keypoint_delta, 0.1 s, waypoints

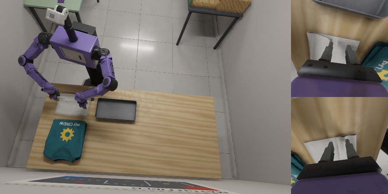R -676 1626 615, 0 100 0, 4 0 100, 38. L -408 1609 540, 0 100 0, -4 0 -100, 42. Base. Camera 2479, 9 92 37, 100 -10 0

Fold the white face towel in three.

R500514513501499499501499499 L500501501 B500500500
